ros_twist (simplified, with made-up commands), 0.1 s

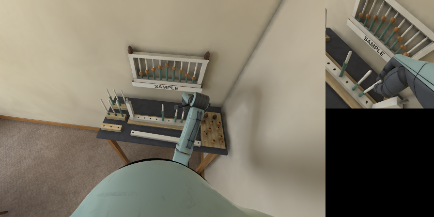R 596 -231 1012, 6 -1 -100, 99 -12 6, 2, tips 20 41 149, 22 68 151, 8 54 76, -13 52 68. Base. Head -9 53. Camera 104 -12 1687, 60 -10 -79, -16 -99 0

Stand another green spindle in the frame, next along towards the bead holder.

twist: {linear: {x: -0.009, y: 0.012, z: 0.127}, angular: {x: 0.00, y: 0.00, z: 0.00}}
gripper: {position: 0.010}
thumb: {thumb_x: 0.002, thumb_y: -0.042, thumb_z: 0.000}
index: {index_x: 0.000, index_y: 0.064, index_z: -0.010}
middle: {middle_x: 0.000, middle_y: -0.014, middle_z: 0.024}
ring: {ring_x: 0.000, ring_y: -0.014, ring_z: 0.027}
cmd_vel: {linear: {x: 0.000, y: 0.000}, angular: {z: 0.00}}
head: {pan: 0.00, tilt: 0.00}
